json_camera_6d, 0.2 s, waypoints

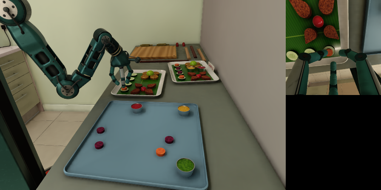R -100 -61 940, 7 89 46, -75 35 -57, 36, tips 0 -27 153, 23 13 152, -23 13 152. Base. Camera 427, -6 -89 -46
{"arm": {"position": [-0.100, -0.061, 0.940], "rotation": [0.663, 0.304, -0.684, -0.745, 0.351, -0.566], "gripper": 0.036, "thumb": [0.000, -0.027, 0.153], "index": [0.023, 0.013, 0.152], "middle": [-0.023, 0.013, 0.152]}, "base": [0.000, 0.000, 0.000]}

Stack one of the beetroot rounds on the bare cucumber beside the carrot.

{"arm": {"position": [-0.110, -0.043, 0.889], "rotation": [0.552, 0.353, -0.755, -0.831, 0.301, -0.467], "gripper": 0.038, "thumb": [0.000, -0.027, 0.153], "index": [0.024, 0.014, 0.152], "middle": [-0.024, 0.014, 0.152]}, "base": [0.000, 0.000, 0.000]}
